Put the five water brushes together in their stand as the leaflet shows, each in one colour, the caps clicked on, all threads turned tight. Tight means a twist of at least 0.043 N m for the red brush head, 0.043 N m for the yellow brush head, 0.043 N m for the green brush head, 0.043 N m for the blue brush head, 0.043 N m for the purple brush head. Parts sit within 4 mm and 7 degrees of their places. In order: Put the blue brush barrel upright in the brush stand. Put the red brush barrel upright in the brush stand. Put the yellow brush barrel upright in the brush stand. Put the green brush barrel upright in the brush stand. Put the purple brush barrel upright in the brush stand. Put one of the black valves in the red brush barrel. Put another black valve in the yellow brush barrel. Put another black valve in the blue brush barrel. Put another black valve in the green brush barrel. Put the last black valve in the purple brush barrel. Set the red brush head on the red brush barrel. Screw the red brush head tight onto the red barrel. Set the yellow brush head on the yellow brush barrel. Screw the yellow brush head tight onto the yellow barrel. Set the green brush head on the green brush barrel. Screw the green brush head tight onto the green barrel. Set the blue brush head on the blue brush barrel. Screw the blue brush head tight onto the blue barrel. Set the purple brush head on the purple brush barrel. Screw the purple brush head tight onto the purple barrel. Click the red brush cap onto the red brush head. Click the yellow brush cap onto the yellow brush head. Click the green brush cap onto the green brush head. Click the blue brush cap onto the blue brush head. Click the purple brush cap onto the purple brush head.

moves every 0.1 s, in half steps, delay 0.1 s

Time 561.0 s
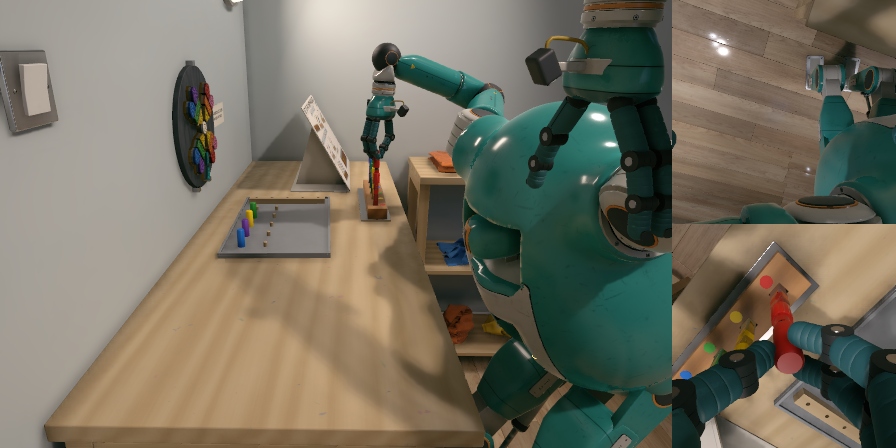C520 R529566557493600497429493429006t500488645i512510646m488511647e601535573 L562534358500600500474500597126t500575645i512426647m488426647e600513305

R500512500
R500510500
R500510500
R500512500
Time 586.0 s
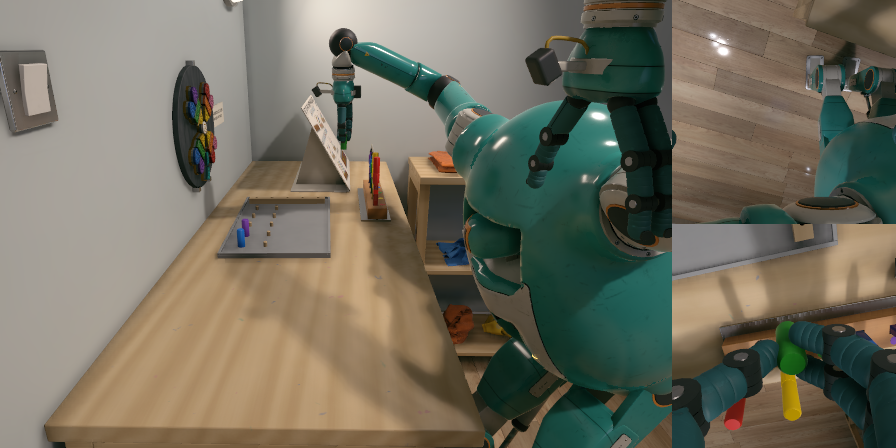C520 R509557573500600505516495599005t500490645i512511646m488513647e574531577 L562534358500600500474500597126t500575645i512426647m488426647e600512305

R571476539499538498500e566476489
R567486540500536500500e562482489
R558506537500530500500
R541522526500522500500
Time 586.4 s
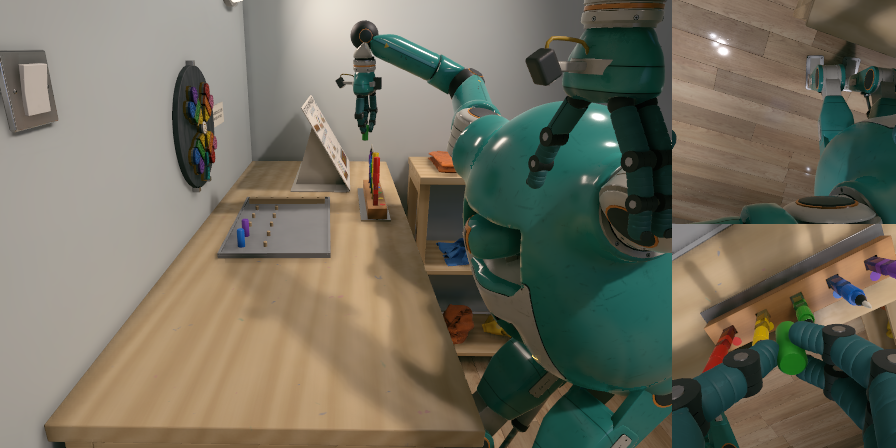C520 R523553581502600504542495591005t500490645i512511646m488513647e588526575 L562534358500600500474500597126t500575645i512426647m488426647e600513305

R522530514502512499500
R506524504502506499500
R501512502
hold
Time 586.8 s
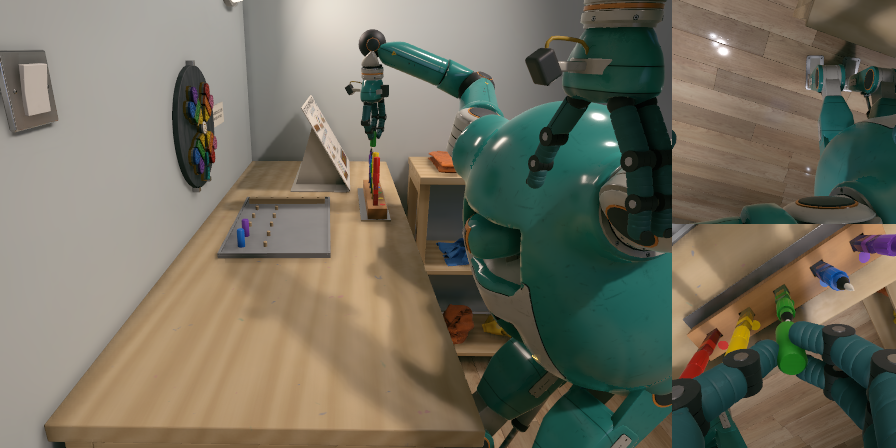C520 R527558584502600505550495586005t500490645i512511646m488513647e594528574 L562534358500600500474500597126t500575645i512426647m488426647e600513305

R500500500
hold
R500502500499500498500
R502506499499500496500
R504510499498500494500
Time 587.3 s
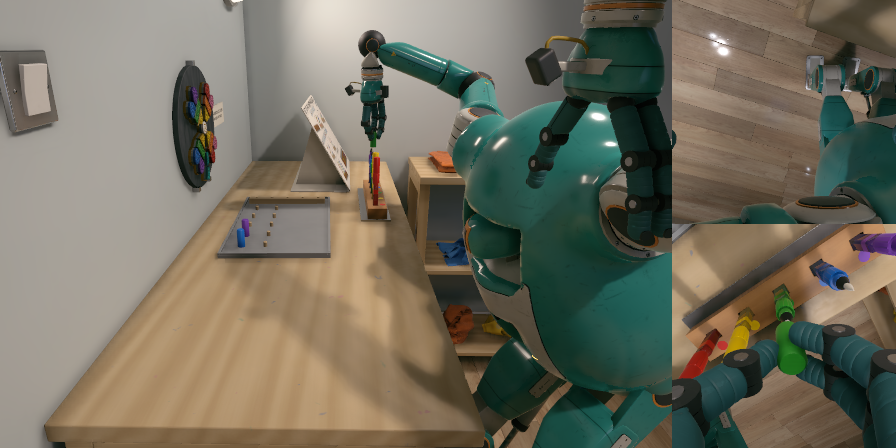C520 R528559584503600504550495586005t500490645i512511646m488513647e594528574 L562534358500600500474500597126t500575645i512426647m488426647e600513305

R504510501498500494500
R503510501
R500512500
R500512500
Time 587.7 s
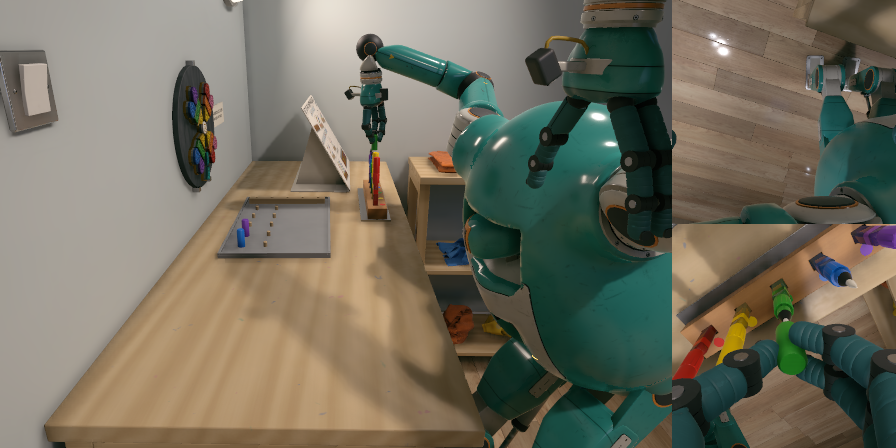C520 R528561584506600503550494587005t500490645i512511646m488513647e594528574 L562534358500600500474500597126t500575645i512426647m488426647e600513305

R500512500
R500512500
R500512500
R500510500
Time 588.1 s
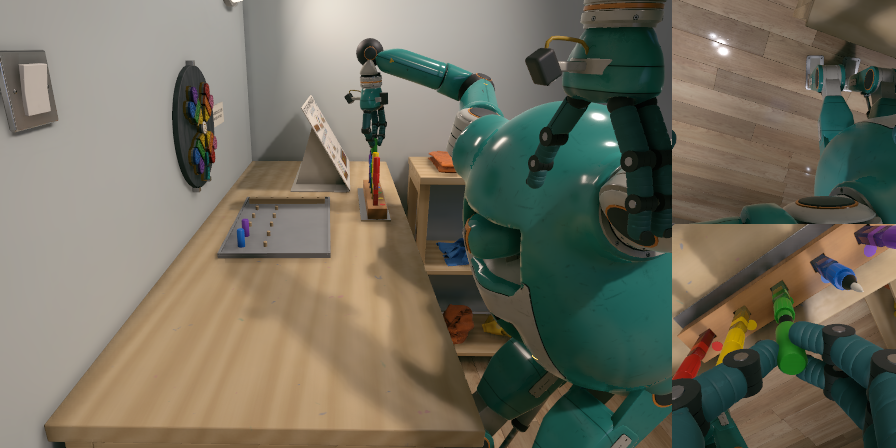C520 R528564584506600503550494587005t500490645i512511646m488513647e595529574 L562534358500600500474500597126t500575645i512426647m488426647e600513305

R499510498
R499512498
R500512500
R501512502
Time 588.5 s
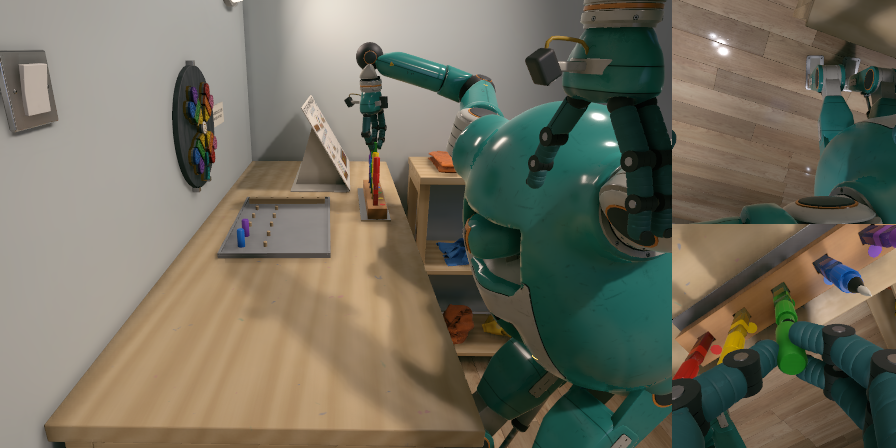C520 R528566583506600503550494587005t500490645i512511646m488513647e595530574 L562534358500600500474500597126t500575645i512426647m488426647e600513305

R500512500
R500510500
R500510500
R502512499
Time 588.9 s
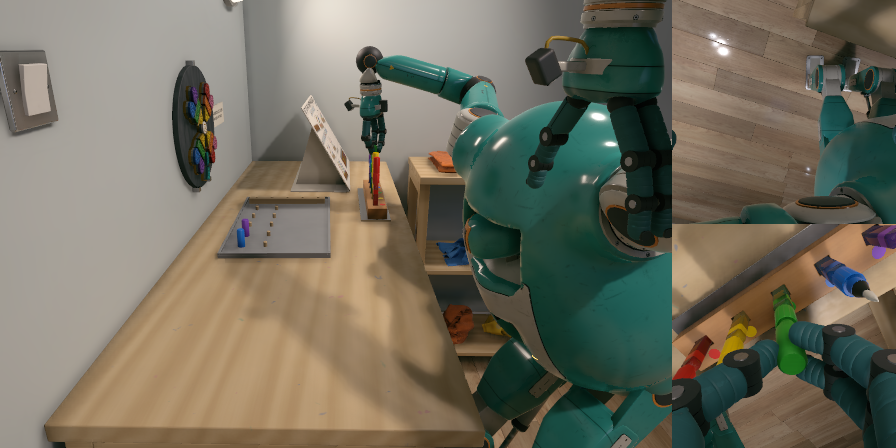C520 R528568583506600503550494587005t500490645i512511646m488513647e596531574 L562534358500600500474500597126t500575645i512426647m488426647e600513305

R502512499
R500512500
R500512500
R500514500
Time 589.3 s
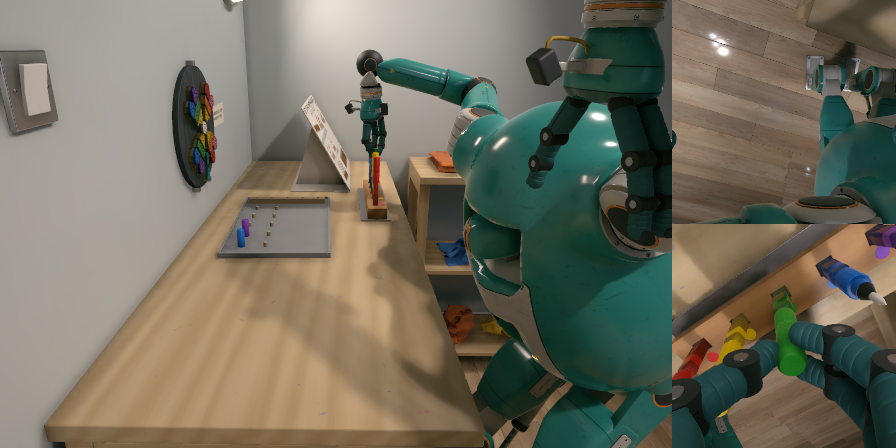C520 R528570583506600503550494587005t500490645i512511646m488513646e596532574 L562534358500600500474500597126t500575645i512426647m488426647e600513305

R501518502500500500500
R501500502
hold
R498502501
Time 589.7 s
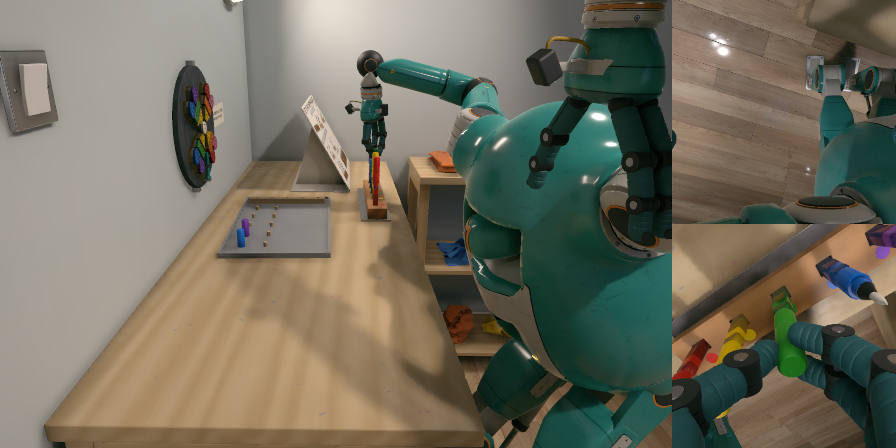C520 R528570583506600504550494587005t500490645i512510645m488513646e596532574 L562534358500600500474500597126t500575645i512426647m488426647e600513305

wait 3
Rt500512495i500493498m500488496
Rt500505498i500497499m500495498
Rt500499500i500501500m500501500
Rt500498500i500502500m500502500
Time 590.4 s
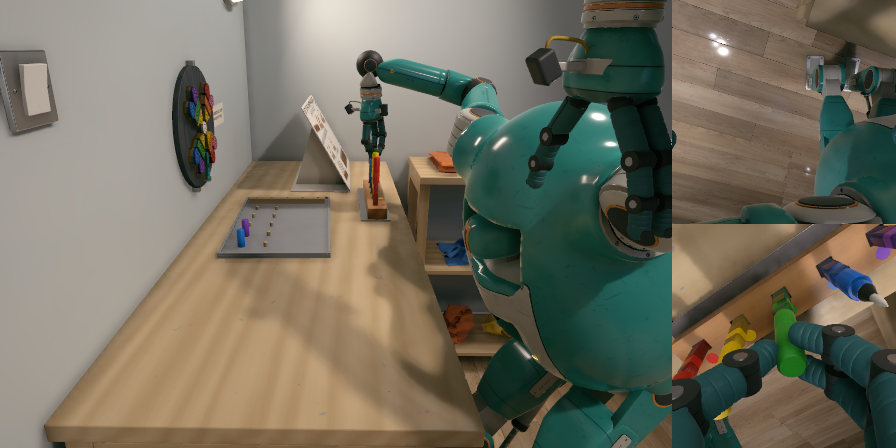C520 R528571583506600504550494587007t500488646i512511646m488514646e596532574 L562534358500600500474500597126t500575645i512426647m488426647e600513305

Rt500497500i500503500m500503500
Rt500496500i500504500m500504500
Rt500492500i500508500m500507500
Rt500494500i500505501m500504500
Rm500501500
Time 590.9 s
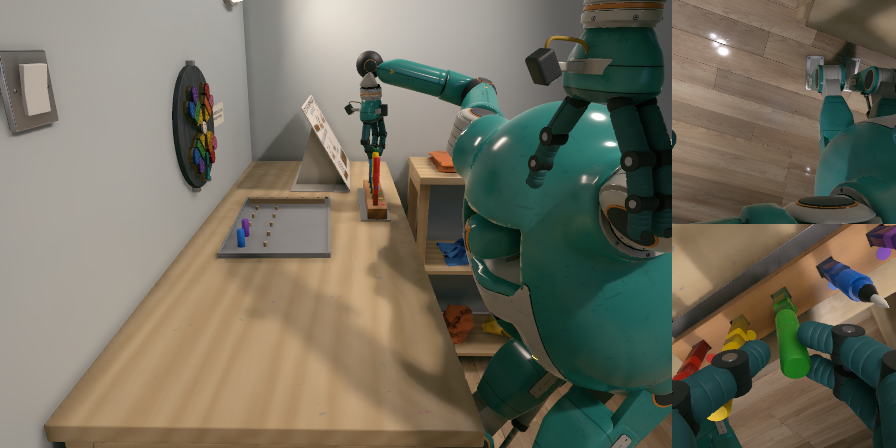C520 R528571583506600504550494587020t500482646i512517646m488520647e596532574 L562534358500600500474500597126t500575645i512426647m488426647e600513305

hold
Ri500501500
R500490500
R500476500
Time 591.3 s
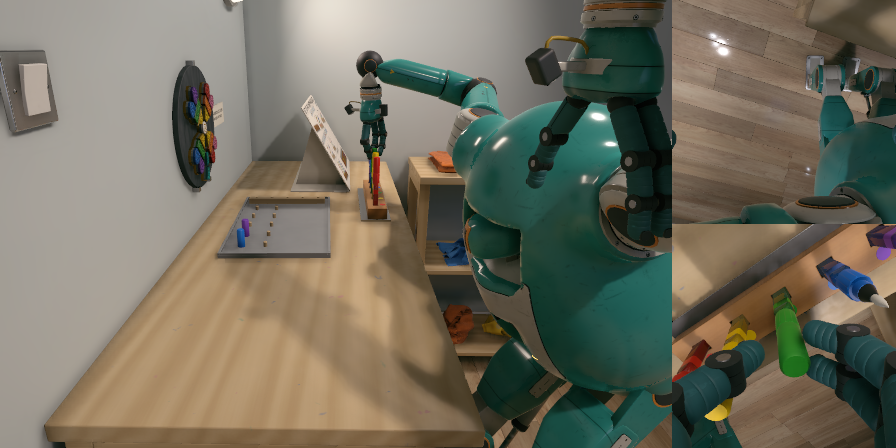C520 R528571583506600504550494587023t500480646i512519647m488520646e596532574 L562534358500600500475500597126t500575645i512426647m488426647e600513305

R494464494500496500500
R483460483500490500500
R463474462500482500500
R444498443500474500500
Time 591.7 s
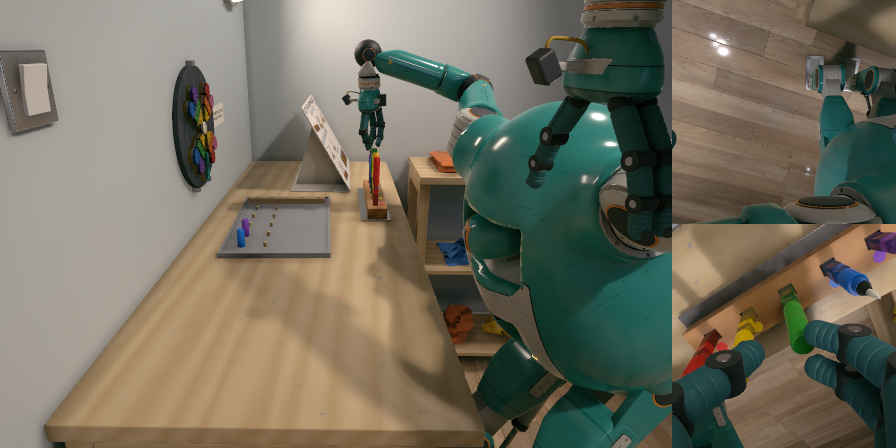C520 R526563581505600504545494589023t500480646i512520647m488520646e594530574 L562534358500600500474500597126t500575645i512426647m488426647e600513305

R431516431500468500500
R430526427500464500500
R434532428498462501500
R437532431499462503500
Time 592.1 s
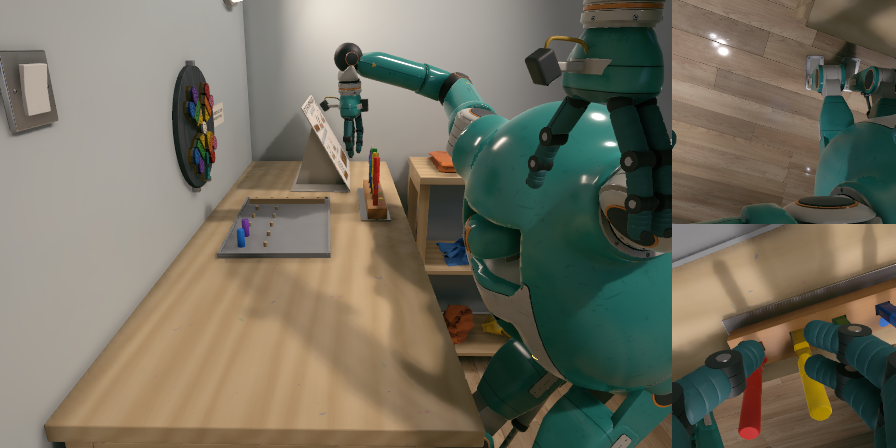C520 R511567566505600506522494597023t500480646i512520647m488520646e581529576 L562534358500600500474500597126t500575645i512426647m488426647e600513305

R439530437499462503500
R442528438498462501500e433506496
R443524440498462501500
R443522440499462503500
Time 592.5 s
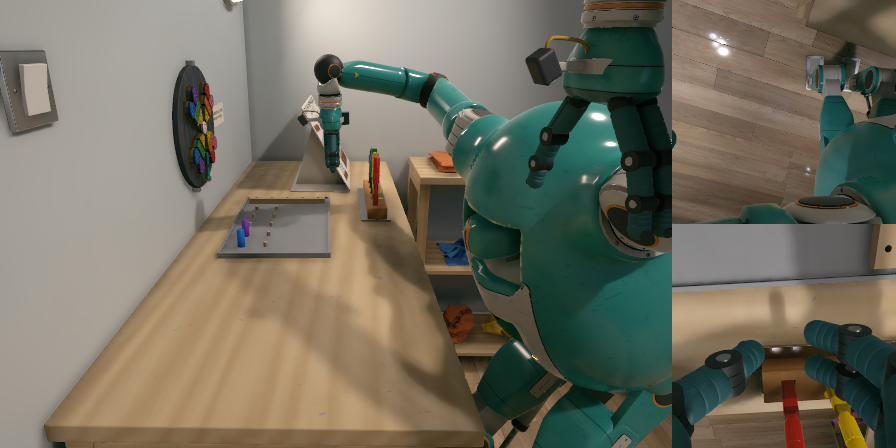C520 R498573552503600506494494600023t500480646i512520647m488520646e567529576 L562534358500600500475500597126t500575645i512426647m488426647e600513305

R445520441501462502500
R445518439498462501500
R445516439498462501500
R445516439498464501500
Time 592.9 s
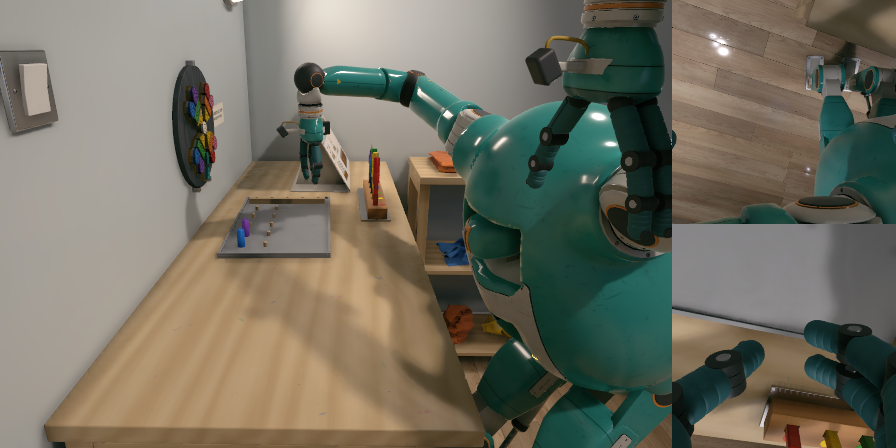C520 R486577539500600506466495594023t500480646i512520647m488520646e552527572 L562534358500600500475500597126t500575645i512426647m488426647e600513305

R442512438499464503500
R442510438499462503500
R439510435498462501500
R436508433498462501500
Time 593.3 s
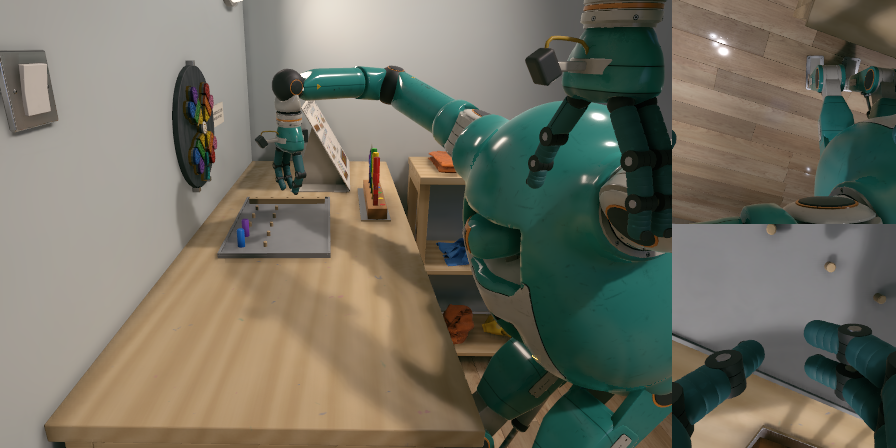C520 R473580526498600505441495581023t500480646i512520647m488520646e538524566 L562534358500600500475500597126t500575645i512426647m488426647e600513305

R431508431498462501500
R429510425498462501500
R429514425499466503500
R434518432499470503500
